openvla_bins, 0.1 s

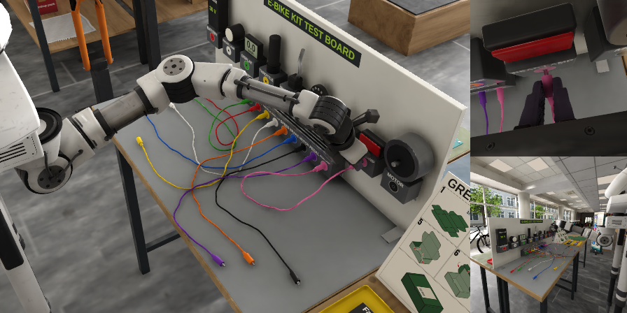R 291 16 1279, 43 46 78, 54 56 -63, 12. Base. Camera 1036, 0 -75 -67

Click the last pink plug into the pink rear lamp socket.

131 127 129 129 129 127 1 128 128 128
